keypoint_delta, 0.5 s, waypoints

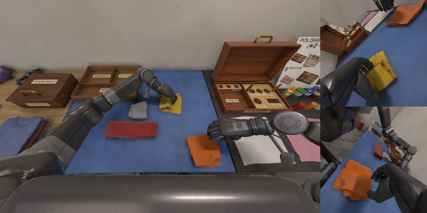R 251 473 144, -13 99 2, -98 -14 17, 34, tips 15 22 124, 21 71 125, 4 71 125, -12 72 121, -27 73 110. L 34 538 389, 2 100 2, -100 2 8, 78, tips 15 0 124, 21 -93 125, 4 -94 125, -13 -89 123, -29 -90 109. Base. Head 0 54. Camera 554, 0 84 55, 100 0 0

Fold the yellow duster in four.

R500500500505501500496500501t500500500i500500500m500500500r500500500l500500500 L500503499495501502504501496t499500500i500498500m501494498r501495499l502497498 B500500500
